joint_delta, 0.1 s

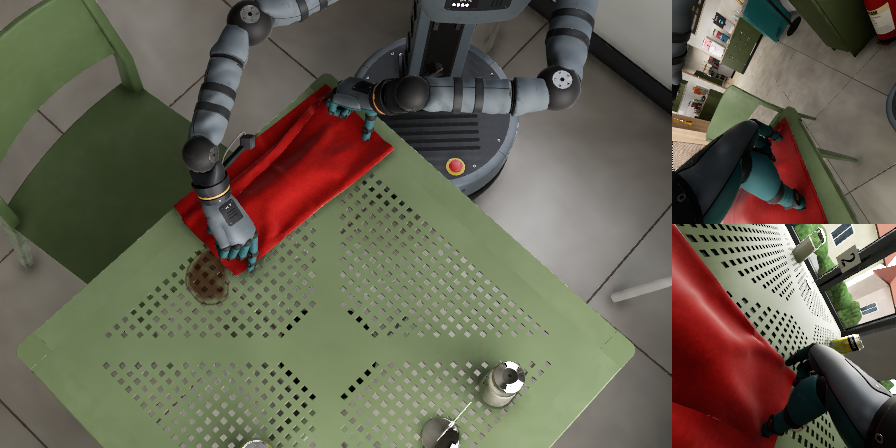R joints 92 66 -100 51 125 -54 -75, 535 -477 763, 20 -22 -95, 74 67 0, 62, tips 14 -6 125, 15 99 126, 7 44 73, -10 40 63, -21 40 58. L joints 86 -11 -90 83 103 -52 -54, 278 -249 764, 20 -22 -96, 72 69 0, 60, tips 13 3 125, 15 -100 125, 7 -44 73, -10 -40 65, -22 -40 58. Torso joints 537. Camera 1123 -352 2541, -33 4 -94, 4 100 2

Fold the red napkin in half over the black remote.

R504506498504492494502516t502488496i501512496m500500500r500500502l500500501 L500493498500495504508520t503517495i501488496m500500500r500500501l500500501
